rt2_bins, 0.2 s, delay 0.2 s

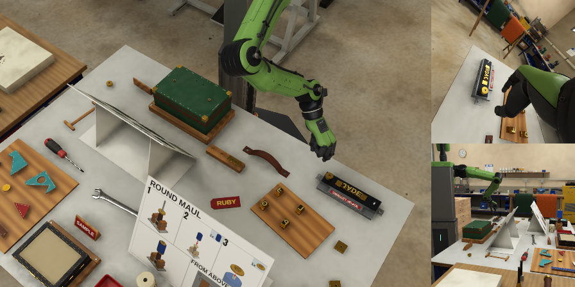R 306 -462 954, -2 -16 -99, 81 -58 8, 23, tips 15 20 124, 15 73 125, 6 44 74, -10 40 66. Base. Camera 282 -1341 2150, -21 54 -81, 94 35 -1

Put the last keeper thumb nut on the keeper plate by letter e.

0 127 128 128 128 128 128 194 128 128 128 128 128 128 128 128 128 128 128 128 98 130 107
